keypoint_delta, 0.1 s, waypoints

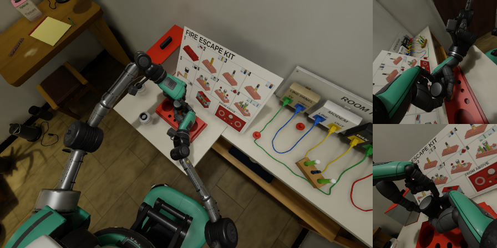R -124 666 322, -52 28 81, 84 -1 54, 3, tips 17 33 123, 19 56 123, 6 47 61, -10 43 56, -22 42 51. L -117 617 311, 1 100 0, -86 1 51, 24, tips 16 -21 124, 15 -74 125, 6 -45 63, -10 -42 56, -22 -42 51. Base. Camera 754, -12 94 33, 99 13 0

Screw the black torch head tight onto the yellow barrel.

R501500500503501501496501496t499526489i501481491m500499502r500500500l501499501 L500500499516500496486500506t500487497i502515497m500501501r500500500l501501501 B500500500
